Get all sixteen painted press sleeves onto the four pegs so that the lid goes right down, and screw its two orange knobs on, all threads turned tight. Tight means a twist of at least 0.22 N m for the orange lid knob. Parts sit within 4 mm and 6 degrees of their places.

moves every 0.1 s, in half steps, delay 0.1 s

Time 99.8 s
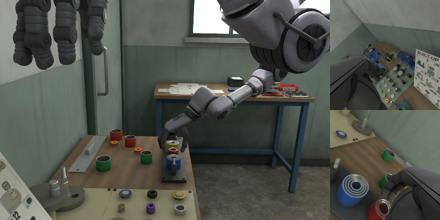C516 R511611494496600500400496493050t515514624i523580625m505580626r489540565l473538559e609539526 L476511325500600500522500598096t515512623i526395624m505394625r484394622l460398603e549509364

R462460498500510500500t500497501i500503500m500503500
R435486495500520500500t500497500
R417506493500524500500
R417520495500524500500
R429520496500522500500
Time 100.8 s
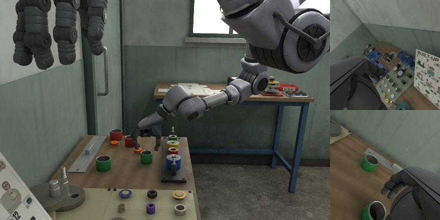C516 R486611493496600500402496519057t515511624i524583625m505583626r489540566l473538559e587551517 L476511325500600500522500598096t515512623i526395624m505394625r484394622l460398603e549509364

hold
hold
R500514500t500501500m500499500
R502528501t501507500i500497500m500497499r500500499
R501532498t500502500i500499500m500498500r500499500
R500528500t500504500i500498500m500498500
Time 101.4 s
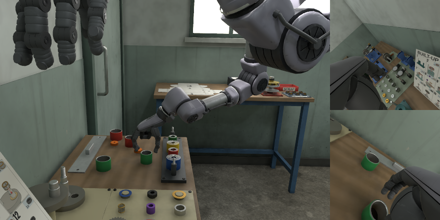C516 R486615493496600501402496519052t515514624i524581625m505581625r489540566l473538559e587552516 L476511325500600500522500598096t515512623i526395624m505394625r484394622l460398603e549509364

R500520500t501516498i499492499m500492499r500500498l500500499
R502510501t500502500i500497500m500497500r500501500l500500501
R500504500i500496500m500496500l500500501
R500502500t500508499i500495500m500495499l500500501
Rt502526494i499488498m500488497r500500497l500500497
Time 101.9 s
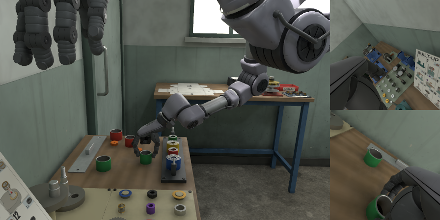C516 R486618493496600500402496519043t515518624i523576625m505576625r489541566l473538560e586552515 L476511325500600500522500598096t515512623i526395624m505394625r484394622l460398603e549509364

Rt504539486i499482495m500483494
Rt504537486i498481495m500482494
Rt504538485i498479494m500479493r500500497l500500498
Rl500500498
Rr500500497l500500498
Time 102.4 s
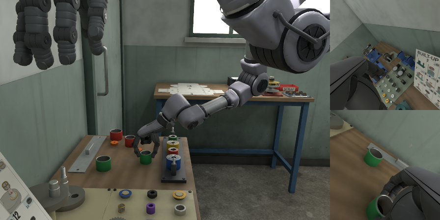C516 R486619493496600500402496519037t514523624i523575625m505575625r489541561l473538556e586552515 L476511325500600500522500598096t515512623i526395624m505394625r484394622l460398603e549509364

Rr500501497l500500498
hold
R500498500t506538485i498479495r500501497l500501498
R500488500
R502474501
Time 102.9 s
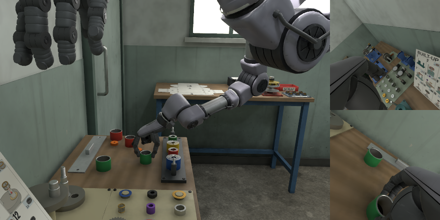C516 R486618493496600500402496519037t514523624i523574625m505575625r488542557l473538553e586552515 L476511325500600500522500598096t515512623i526395624m505394625r484394622l460398603e549509364

R502448501r500501499l500501499
R506428509500502500500
R523432533500510500500
R544452563501518498500
R558474580501522498500
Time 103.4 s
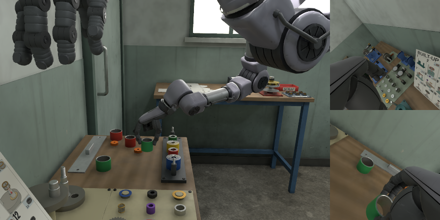C516 R489604498496600501403496524037t515523624i523574625m505574625r488543556l472539552e591546527 L476511325500600500522500598096t515512623i526395624m505394625r484394622l460398603e549509364

R562490586500524500500
R562500586500524500500
R560500584500524500500
R553500574502520501500
R542500559500516500500
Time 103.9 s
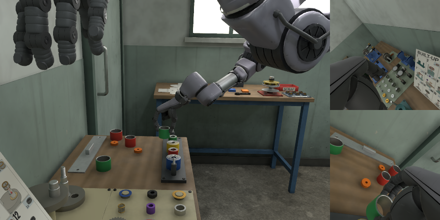C516 R506602520497600501410496544037t515523624i523574625m505574625r488543556l472539552e597526550 L476511325500600500522500598096t515512623i526395624m505394625r484394622l460398603e549509364

R528500537500512500500
R517498524500508500500
R507500510
hold
hold
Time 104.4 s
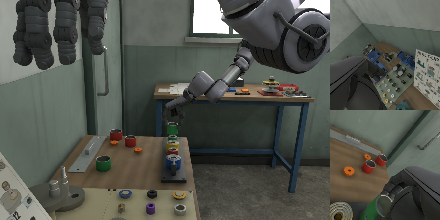C516 R512602528497600501414496551037t515523624i523574625m505574625r488543556l472539552e597519556 L476511325500600500522500598096t515512623i526395624m505394625r484394622l460398603e549509364

hold
R502512501
R503522500
R504522498
R500518500
